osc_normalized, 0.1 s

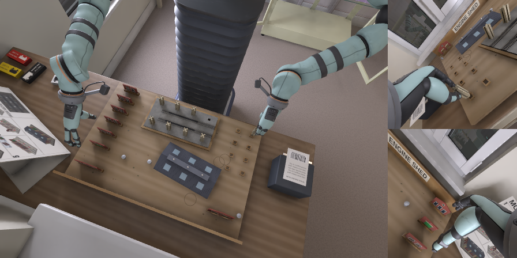R 633 -246 148, 0 0 -100, 100 0 0, 81, tips 13 -10 103, 18 89 104, 3 90 105. L 407 284 80, 2 0 -100, -100 0 -2, 2, tips 12 -29 105, 14 -51 106, 5 -37 56. Base. Camera 770 132 758, -39 -9 -92, -33 94 4

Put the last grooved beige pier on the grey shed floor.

[0.000, 0.000, 0.000, 0.000, 0.000, 0.000, -1.00, 0.000, 0.000, 0.000, 0.000, 0.000, 0.000, 0.000, 0.000, 0.000, -0.002, -0.017, 0.031, -0.006, -0.004, 0.000, 1.00, 0.000, 0.000, 0.000, 0.000, 0.000, 0.000, 0.000, 0.000, -0.010, 0.000, 0.000, 0.000]
